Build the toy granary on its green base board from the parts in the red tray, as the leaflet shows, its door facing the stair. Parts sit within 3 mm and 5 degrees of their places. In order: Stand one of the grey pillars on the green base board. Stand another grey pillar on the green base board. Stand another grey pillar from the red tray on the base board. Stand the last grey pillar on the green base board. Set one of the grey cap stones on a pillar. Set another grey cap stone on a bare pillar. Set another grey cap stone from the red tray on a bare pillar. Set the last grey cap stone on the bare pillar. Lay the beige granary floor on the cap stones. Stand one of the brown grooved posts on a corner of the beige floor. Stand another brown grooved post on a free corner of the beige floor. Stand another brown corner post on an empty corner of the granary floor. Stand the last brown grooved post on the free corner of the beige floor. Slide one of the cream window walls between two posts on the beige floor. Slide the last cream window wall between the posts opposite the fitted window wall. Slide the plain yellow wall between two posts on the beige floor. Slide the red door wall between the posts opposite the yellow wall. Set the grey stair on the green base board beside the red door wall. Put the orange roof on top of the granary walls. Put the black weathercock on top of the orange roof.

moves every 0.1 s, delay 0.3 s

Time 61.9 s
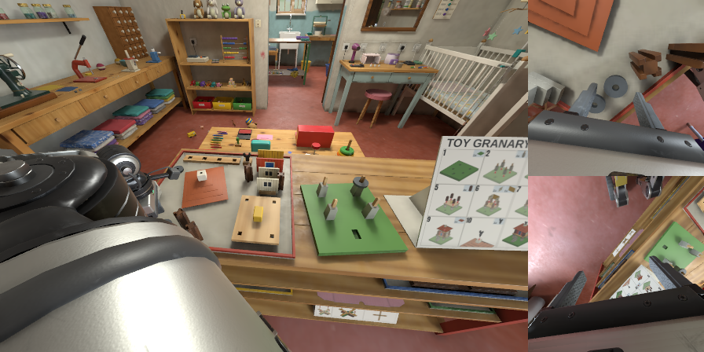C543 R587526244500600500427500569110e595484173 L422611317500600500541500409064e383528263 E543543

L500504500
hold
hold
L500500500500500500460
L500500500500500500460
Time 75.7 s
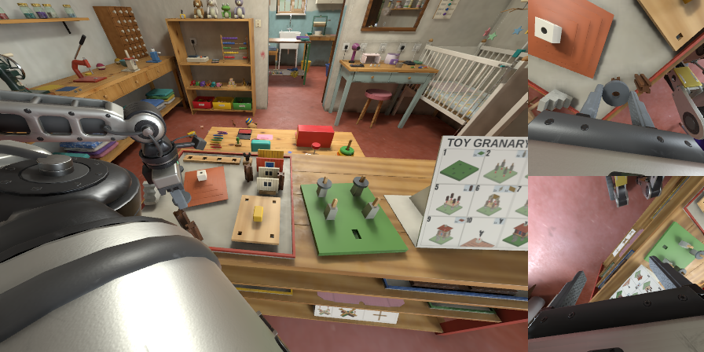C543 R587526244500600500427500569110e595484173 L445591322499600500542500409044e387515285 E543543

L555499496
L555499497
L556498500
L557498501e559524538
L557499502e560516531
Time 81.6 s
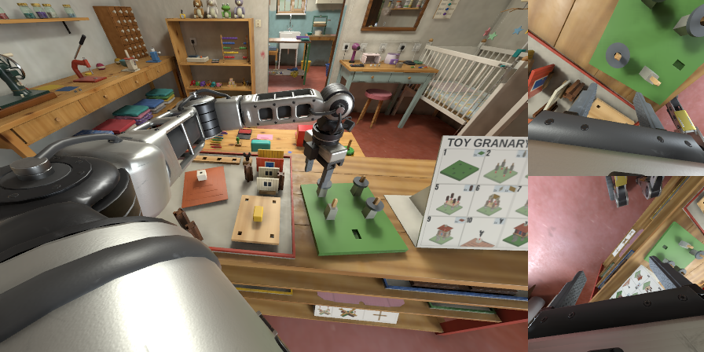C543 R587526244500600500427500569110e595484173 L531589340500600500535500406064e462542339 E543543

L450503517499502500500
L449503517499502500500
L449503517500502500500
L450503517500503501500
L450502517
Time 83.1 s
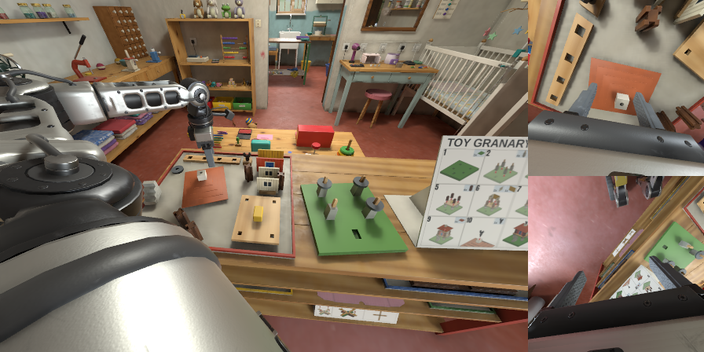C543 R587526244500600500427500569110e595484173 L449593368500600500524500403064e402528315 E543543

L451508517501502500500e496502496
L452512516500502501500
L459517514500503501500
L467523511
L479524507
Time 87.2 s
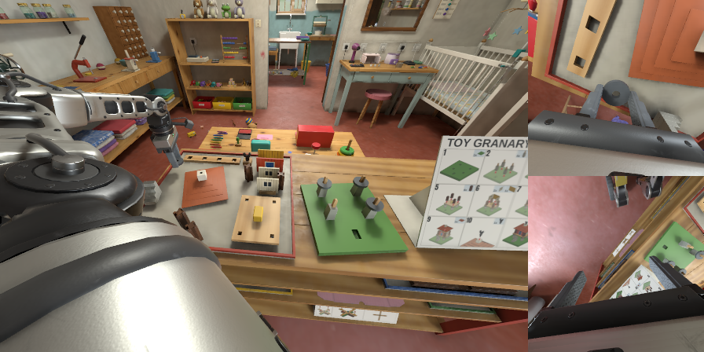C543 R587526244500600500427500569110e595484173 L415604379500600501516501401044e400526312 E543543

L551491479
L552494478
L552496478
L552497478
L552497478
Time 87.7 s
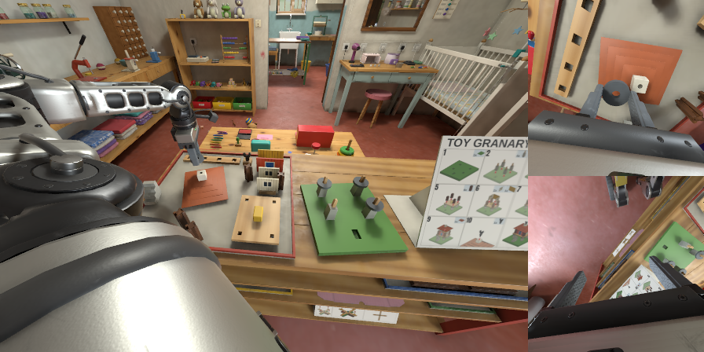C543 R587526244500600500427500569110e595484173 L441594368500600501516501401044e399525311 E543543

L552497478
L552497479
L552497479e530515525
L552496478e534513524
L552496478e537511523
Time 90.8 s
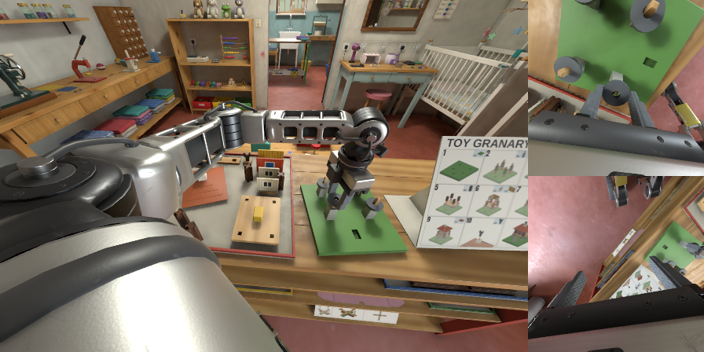C543 R587526244500600500427500569110e595484173 L546596323500600500517500402044e475547336 E543543

L500506500
hold
hold
hold
L500500500
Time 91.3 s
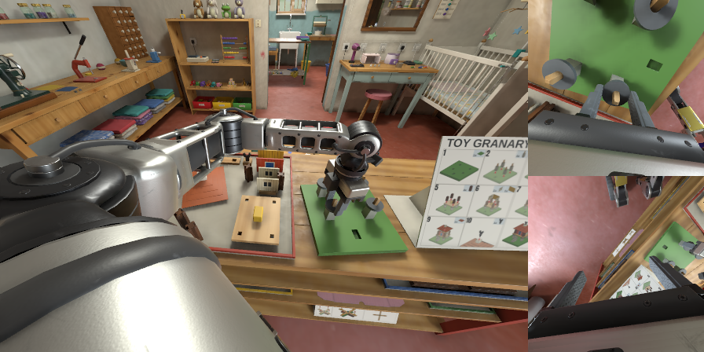C543 R587526244500600500427500569110e595484173 L546602324500600500517500402044e475550335 E543543

hold
hold
hold
L500500500500500500516
hold
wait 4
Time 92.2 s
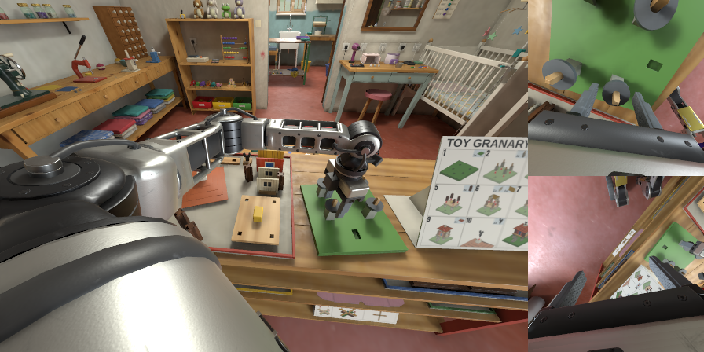C543 R587526244500600500427500569110e595484173 L546602324500600500517500402060e475550335 E543543

L498493500500499500500
L494486500500496500500
L480487499500486500500
L465492499500476500500
L456498499500470500500
L453502499500467501490
L452503499499466501500
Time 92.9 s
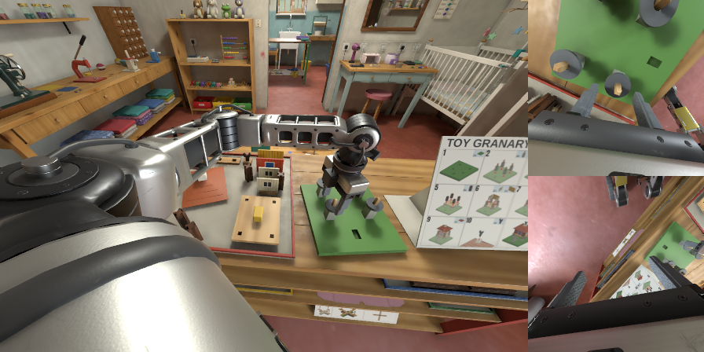C543 R587526244500600500427500569110e595484173 L542598323500600500527500404060e471548336 E543543

L451503499499466500500
L451503499500466500500
L452503499500467501500
L456504499499469501500
L461505499499473500500
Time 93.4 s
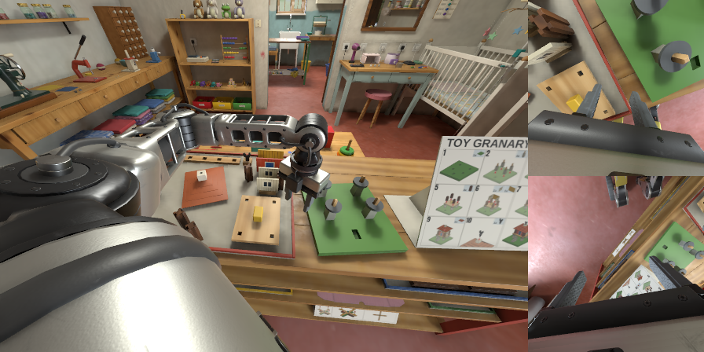C543 R587526244500600500427500569110e595484173 L517598323500600500577499436050e446548337 E543543

L471507499500479500500
L481508499500485501500
L490509500
L497508500500498500500
L499505500
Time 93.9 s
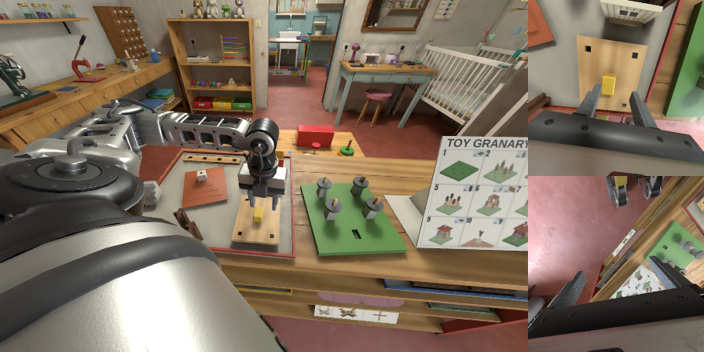C543 R587526244500600500427500569110e595484173 L495600322501600500599499483050e423542330 E543543

hold
hold
hold
L501506500
L501512500
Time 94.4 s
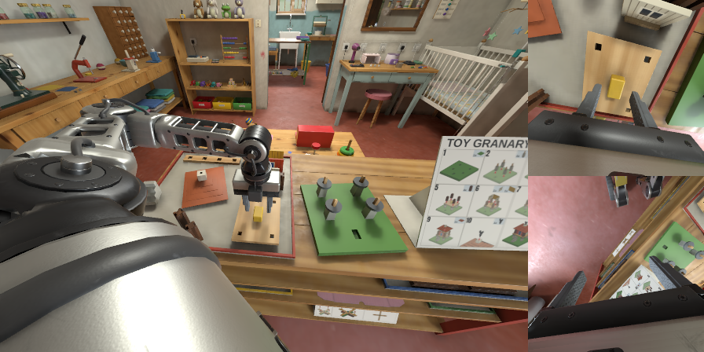C543 R587526244500600500427500569110e595484173 L492603322500600500600500490050e421542329 E543543

L500516500500501501500
L500517500
L500514500
L500509500
L500504501
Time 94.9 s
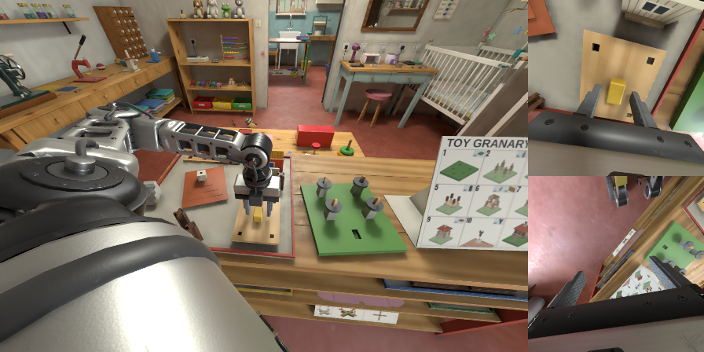C543 R587526244500600500427500569110e595484173 L493609322499600499599501489050e421544329 E543543

hold
hold
L500500500500500500460
L500500500500500500460
L500500500500500500467
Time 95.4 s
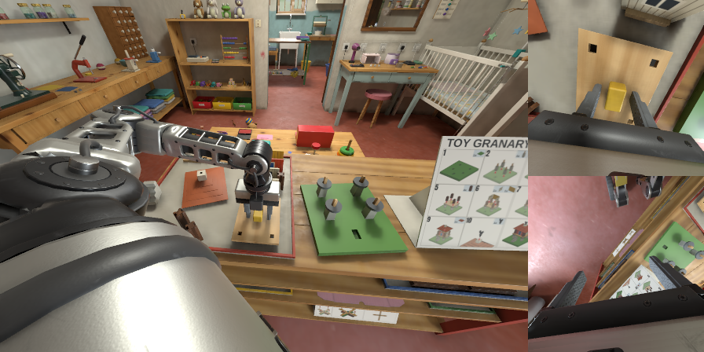C543 R587526244500600500427500569110e595484173 L493612322499600500599501489050e422545329 E543543

hold
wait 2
L500493500500501500500
L501485500500504500500
L503474501500510500500
L508466501500515500500
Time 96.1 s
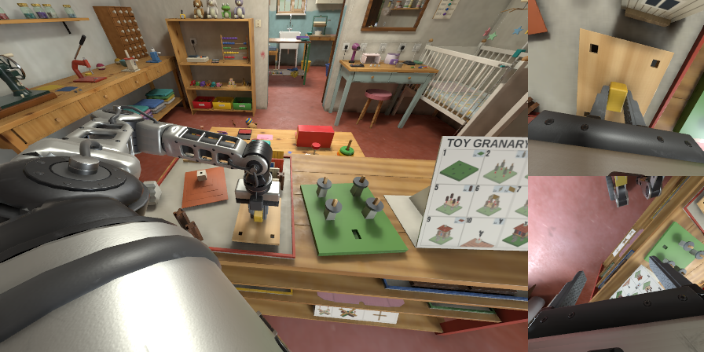C543 R587526244500600500427500569110e595484173 L493612322499600499599501489026e422545329 E543543

L518461503500521500500e517494510
L529460505500525500500
L540466508500527500500
L547474509500527499500
L551483510500527499500
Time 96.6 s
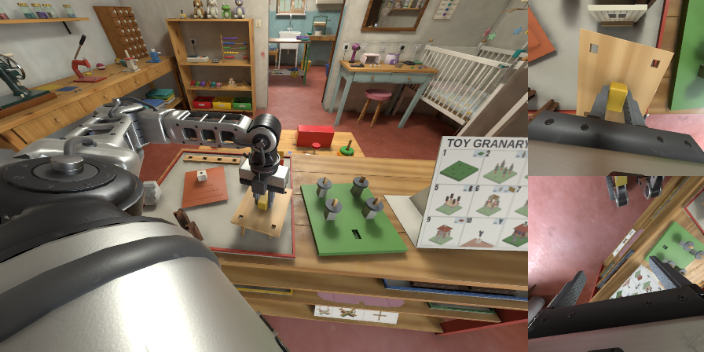C543 R587526244500600500427500569110e595484173 L497598323499600500595500468026e425542331 E543543

L552489510501527499500
L553493510501527500500
L554496510500527500500
L554498511500527499500
L554498511501527499500
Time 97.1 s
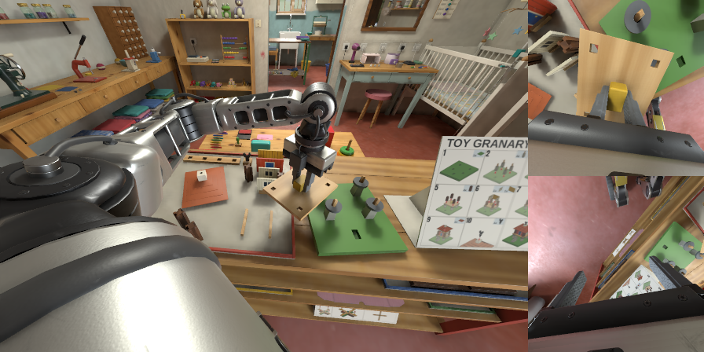C543 R587526244500600500427500569110e595484173 L524585328500600500563500422026e451544338 E543543

L550499510501525499500
L544500509500522499500
L534503507500517499500
L523506505501512499500
L512508504501506499500
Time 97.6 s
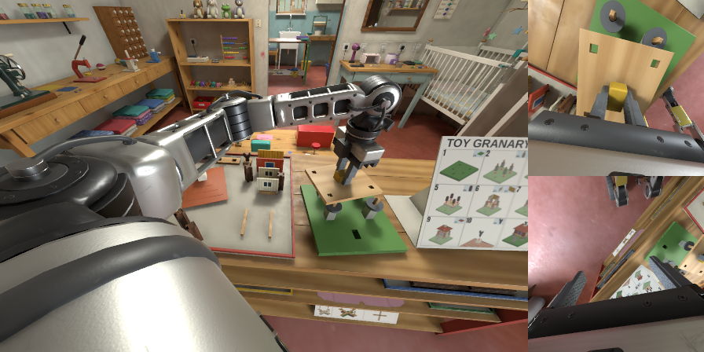C543 R587526244500600500427500569110e595484173 L552584333499600500519500402026e479542336 E543543

L504507502
L500505500
hold
hold
hold
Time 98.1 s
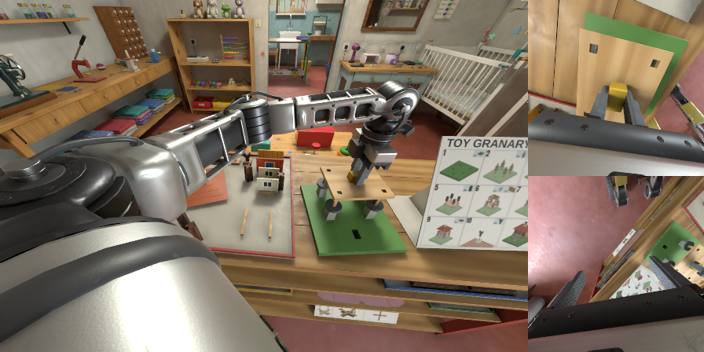C543 R587526244500600500427500569110e595484173 L561587335500600500504500400026e489541332 E543543

L500506501500501500500
L500512501500501501500
L500512501
L500509500
L500509500
L500510500
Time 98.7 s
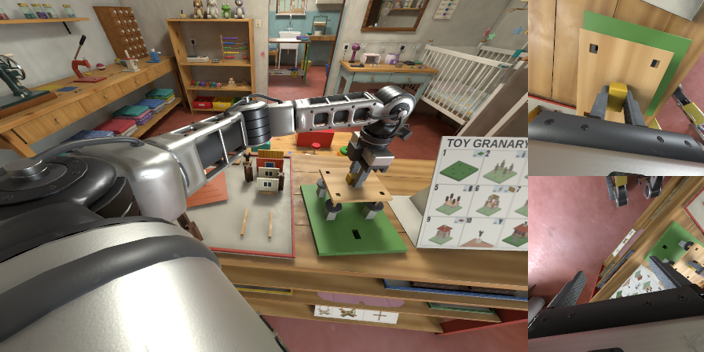C543 R587526244500600500427500569110e595484173 L561590335500600500503500400026e489542332 E543543

L500510500
L500510500
L500507500
L500504500
hold
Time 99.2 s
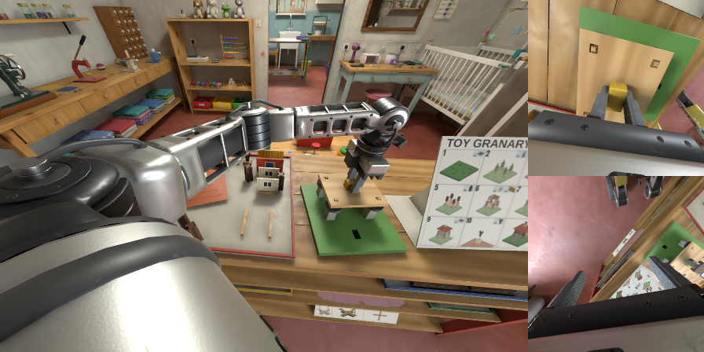C543 R587526244500600500427500569110e595484173 L561595335499600500503500400026e489545331 E543543

hold
L500501500500500500514
hold
hold
hold
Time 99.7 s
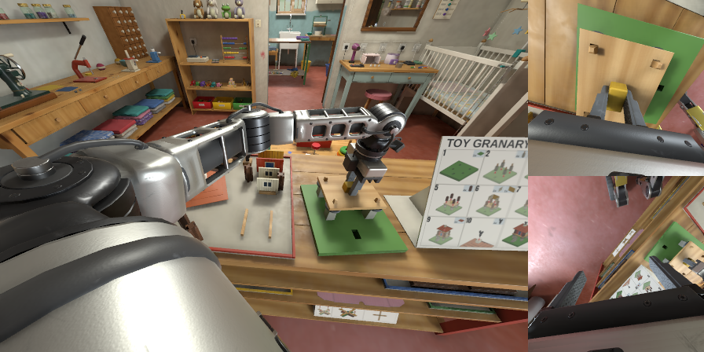C543 R587526244500600500427500569110e595484173 L561597335499600500503500400026e489546331 E543543

hold
hold
L500492500
L498482500500499500500
L490476504500491500500
L480478508500481500500
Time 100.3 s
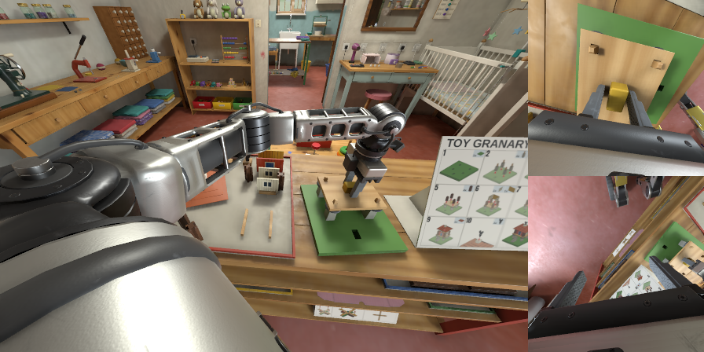C543 R587526244500600500427500569110e595484173 L561597335499600500503500400040e489546331 E543543

L470487513500473500500
L463497516500468500506
L460504517500466500500
L460506518500466500500
L460506518500467500500
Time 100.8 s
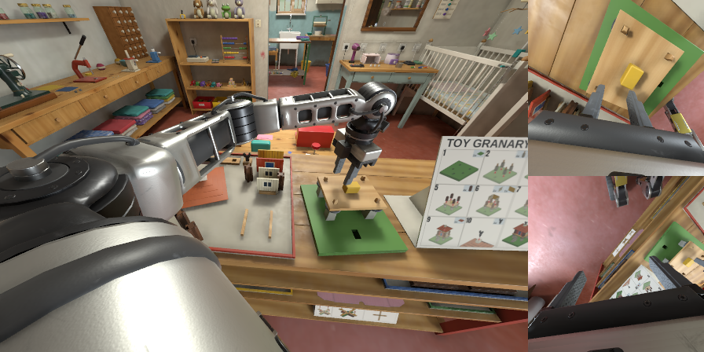C543 R587526244500600500427500569110e595484173 L553588339500600500527500404040e482543335 E543543

L460507517499467500500
L460507517499466500500
L460507517500466500500
L463507516500469500500
L468507514500473500500
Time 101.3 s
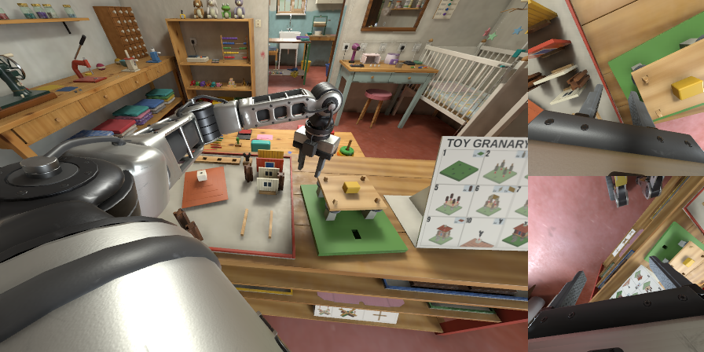C543 R587526244500600500427500569110e595484173 L529591349500600500583500444046e461545338 E543543

L476509510500479501500
L484510507500486501500
L492509504500493500500
L497508501
hold
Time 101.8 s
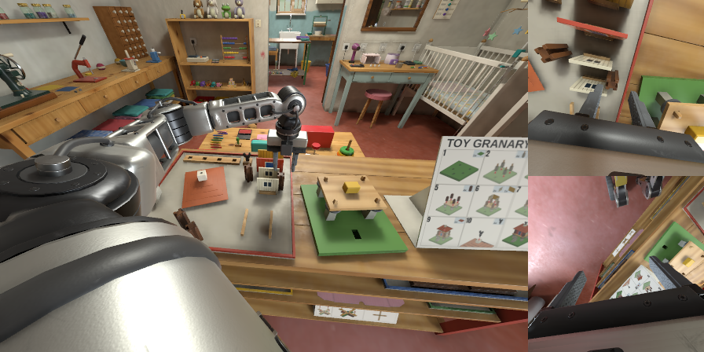C543 R587526244500600500427500569110e595484173 L513595356500600500600500490046e444546337 E543543

hold
L501500500
hold
L500501500
L500507500
L500514500500501501500
L501519500
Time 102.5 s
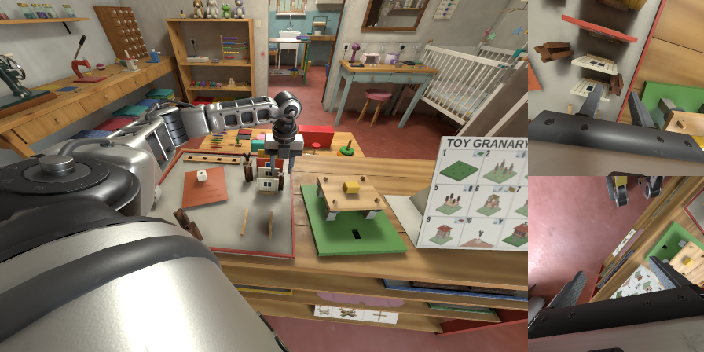C543 R587526244500600500427500569110e595484173 L511598357500600500600500494046e442546336 E543543

L501520500
L500516500
L500511500
L500505500
hold
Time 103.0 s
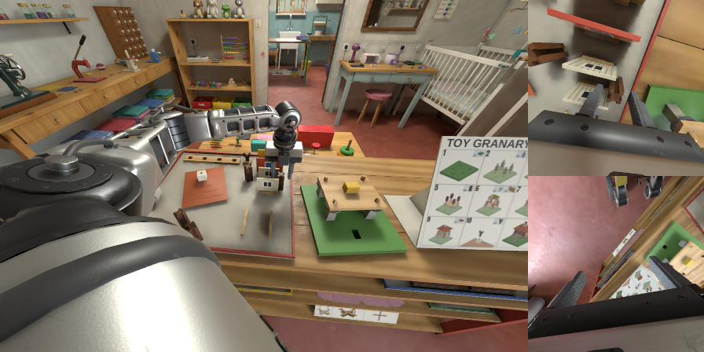C543 R587526244500600500427500569110e595484173 L511605357499600500600501493046e443549336 E543543

L500500500
L500500500500500500460
L500500500500500500460
L500500500500500500469
hold
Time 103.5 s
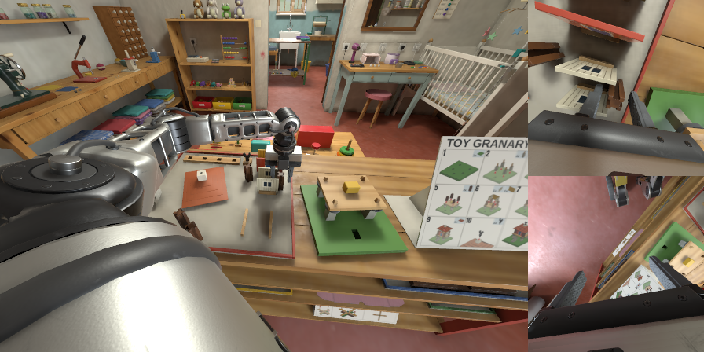C543 R587526244500600500427500569110e595484173 L512608357499600500600501493046e443550336 E543543

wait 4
L500493500
L500485500
L500474500
L500466500
L505457500500499500500
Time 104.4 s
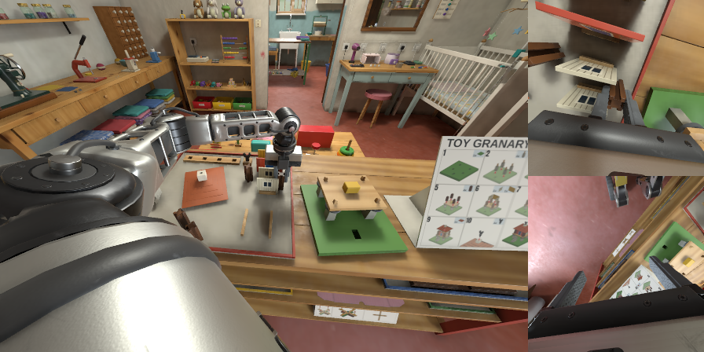C543 R587526244500600500427500569110e595484173 L511607357499600500600501493024e443550336 E543543

L513455498
L530465495500499500500e531487507
L545479493500498500500
L553488492500497500500
L555492491500497500500
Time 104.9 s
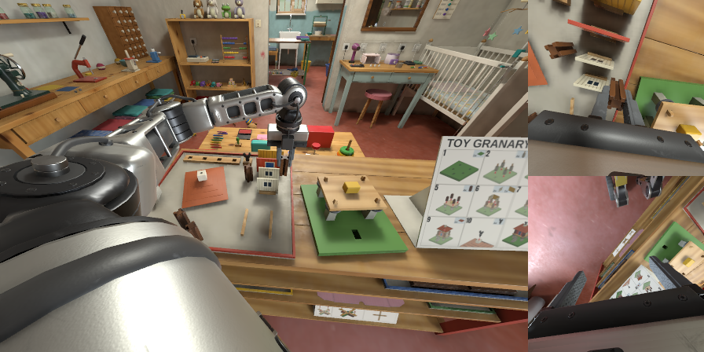C543 R587526244500600500427500569110e595484173 L514588357500600500600500494024e445544338 E543543

L555493491500497500500
L555493492
L554493492501498499500
L554493492501497499500
L550494493
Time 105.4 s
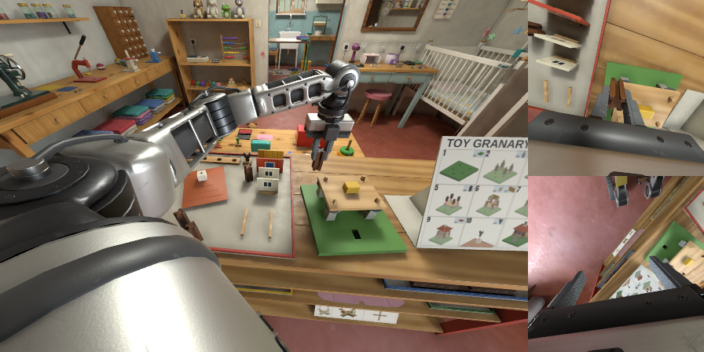C543 R587526244500600500427500569110e595484173 L541580352499600499600501499024e473540338 E543543

L545496494501498499500
L535500496
L524504497500499499500
L513507499
L505507500
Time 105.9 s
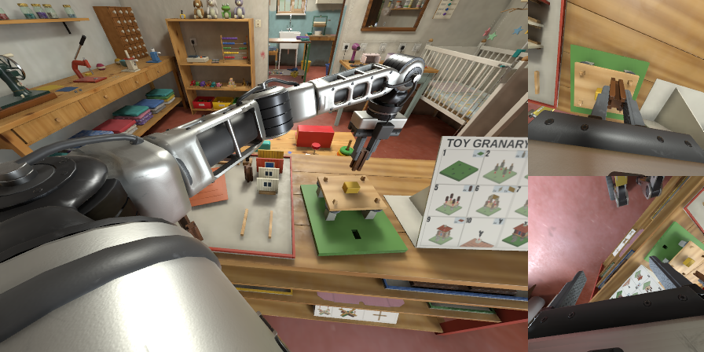C543 R587526244500600500427500569110e595484173 L569577348499600500600501503024e501534326 E543543

hold
hold
hold
L499508501
L499514501
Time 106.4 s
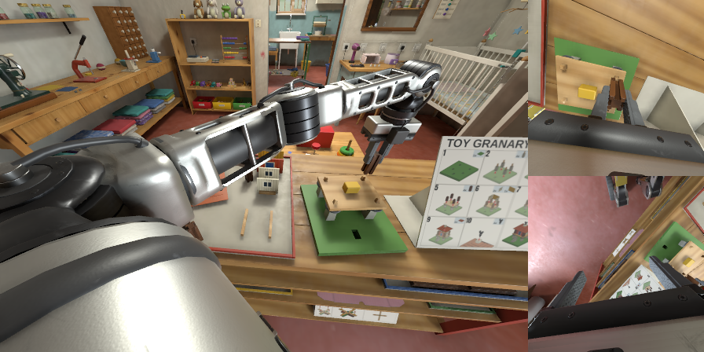C543 R587526244500600500427500569110e595484173 L576580347500600500600500504024e509532319 E543543

L500514500
L501510500501500500500
L500509500
L500509500
L500508500
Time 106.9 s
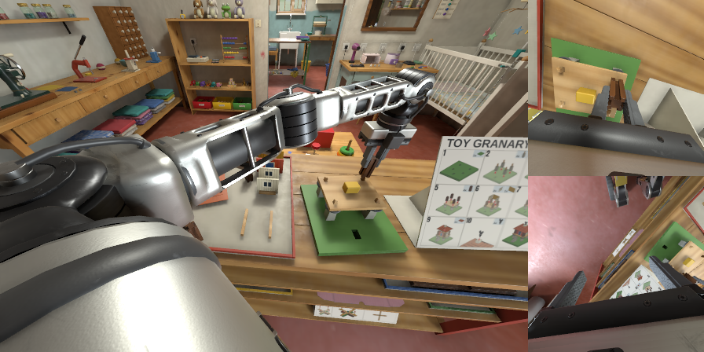C543 R587526244500600500427500569110e595484173 L575584347500600500600500504024e509535319 E543543

L500505500
hold
hold
hold
L500502500500500501515
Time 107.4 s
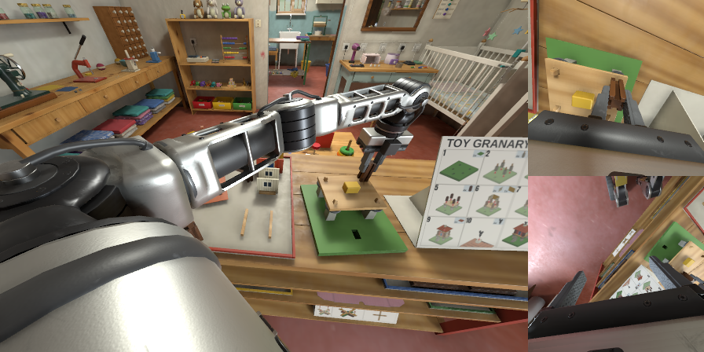C543 R587526244500600500427500569110e595484173 L576588347500600501600500504024e509537320 E543543

hold
L500501500500500500500
hold
hold
hold
L500491500
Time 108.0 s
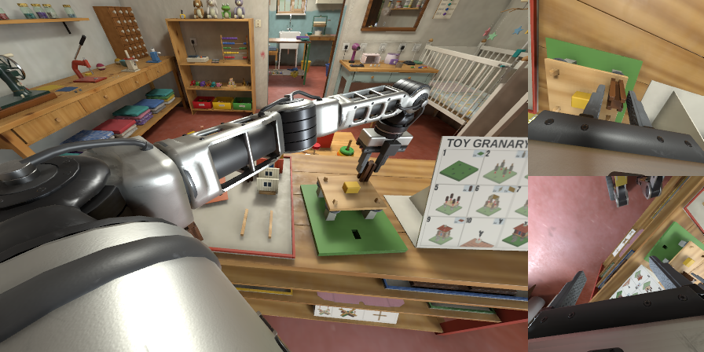C543 R587526244500600500427500569110e595484173 L575588347500600501600500504039e509537319 E543543

L499481500
L493470502500499500500
L483468504500497500500
L468478508500495500500
L455494510499494500508
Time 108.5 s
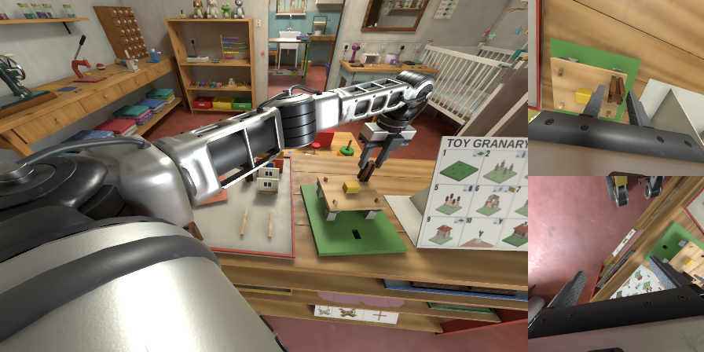C543 R587526244500600500427500569110e595484173 L575583347500600501600500504039e508535320 E543543

L449505511499494500500
L448510511499493501500
L448512510499493501500
L449513511500494500500
L450513511500494500500
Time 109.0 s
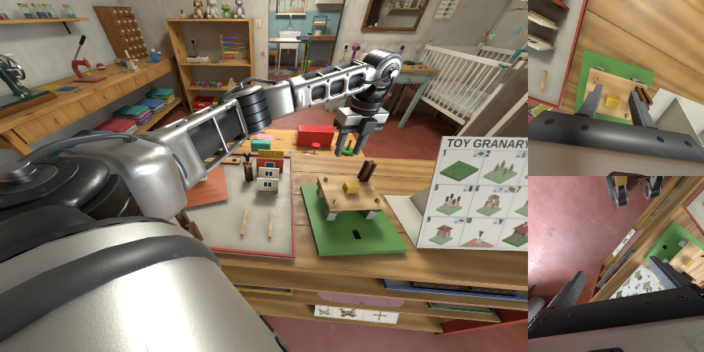C543 R587526244500600500427500569110e595484173 L557576351501600501599499512047e489536333 E543543

L450512511499493501500
L450512511499493501500
L449512511499494500500
L449512511500494500500
L450512511500494500500
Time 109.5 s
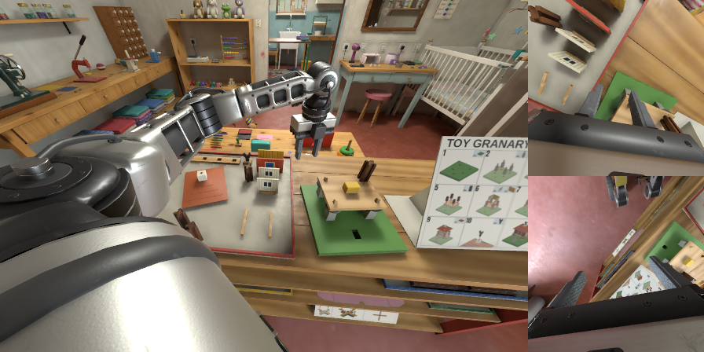C543 R587526244500600500427500569110e595484173 L527583358500600500597500526047e461541339 E543543

L450512511500494500500
L450512511499493501500
L454512510499494501500
L460512509500495500500
L470512507500496500500
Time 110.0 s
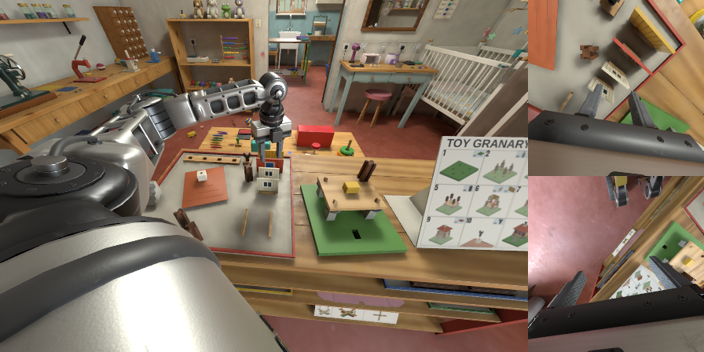C543 R587526244500600500427500569110e595484173 L502589363500600500593500536047e436542336 E543543

L480512505500497500500
L491511502
L497508500
L500504500
hold
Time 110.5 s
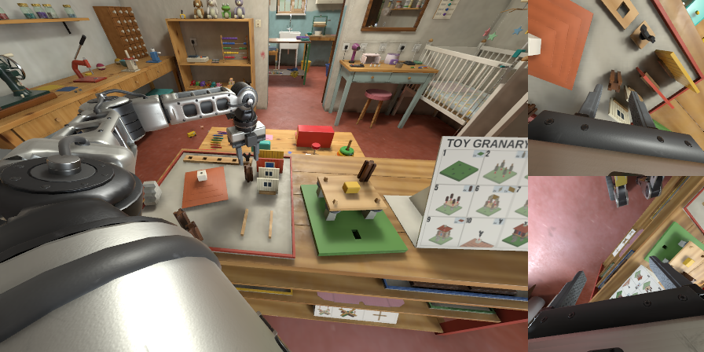C543 R587526244500600500427500569110e595484173 L483596368500600500590500544047e422540330 E543543

hold
hold
L500507500
L500515500
L500520500
L500520500
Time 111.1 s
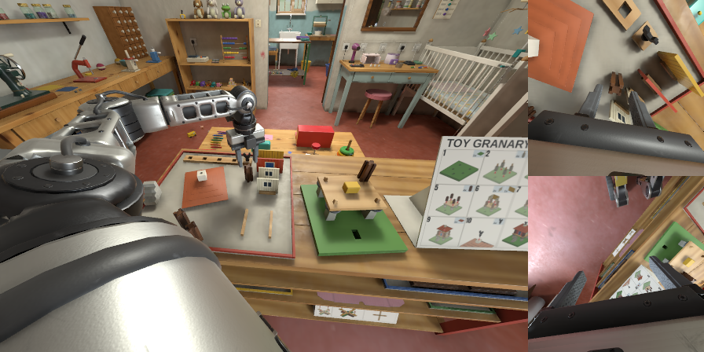C543 R587526244500600500427500569110e595484173 L483598368500600500590500544047e421540330 E543543

L500517500
L500511500
L500505500
hold
L500500500
